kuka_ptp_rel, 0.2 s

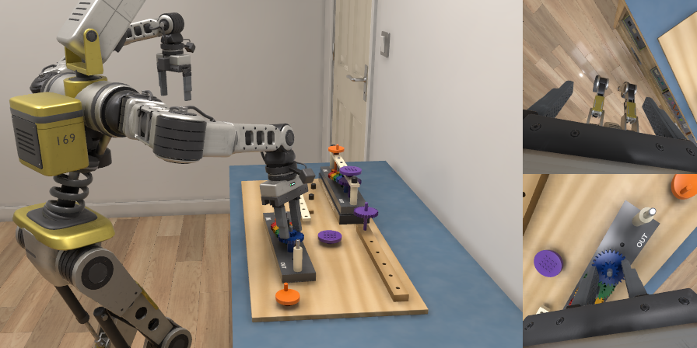R joints 75 115 -89 125 -102 78 97, 231 -503 87, 2 -18 -98, -99 -11 0, 37. L joints 113 35 -86 104 -67 101 -108, 387 116 290, 0 0 -100, 0 -100 0, 110. Torso joints 378. Base. Camera -598 -1260 610, 66 67 -33, 71 -70 -1

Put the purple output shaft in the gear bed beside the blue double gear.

R: PTP_REL {A1 0.29, A2 0.37, A3 1.39, A4 0.22, A5 0.95, A6 1.33, A7 -0.44}
